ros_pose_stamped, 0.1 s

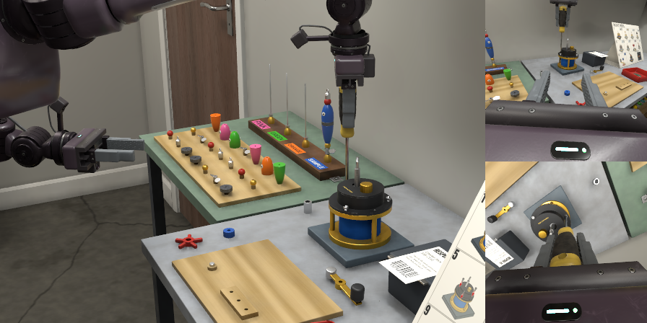R 520 -414 232, 0 0 -100, 80 60 0, 33. L 296 -76 162, 50 -87 0, -87 -50 0, 49. Base. Camera -629 -1207 693, 69 63 -36, 67 -75 -4
right_pose: {position: {x: 0.5196, y: -0.4145, z: 0.2319}, orientation: {x: -0.445, y: -0.896, z: 0.001, w: 0.001}}
right_gripper: {position: 0.0326}
left_pose: {position: {x: 0.2964, y: -0.0765, z: 0.1618}, orientation: {x: 0.610, y: -0.354, z: 0.615, w: 0.353}}
left_gripper: {position: 0.0492}
base: {forward: 0.0000, left: 0.0000, turn_left: 0.000}

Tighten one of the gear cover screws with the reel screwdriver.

right_pose: {position: {x: 0.5197, y: -0.4146, z: 0.2356}, orientation: {x: -0.301, y: -0.954, z: 0.001, w: 0.002}}
right_gripper: {position: 0.0000}
left_pose: {position: {x: 0.2966, y: -0.0769, z: 0.1616}, orientation: {x: 0.610, y: -0.354, z: 0.615, w: 0.353}}
base: {forward: 0.0002, left: -0.0001, turn_left: 0.000}
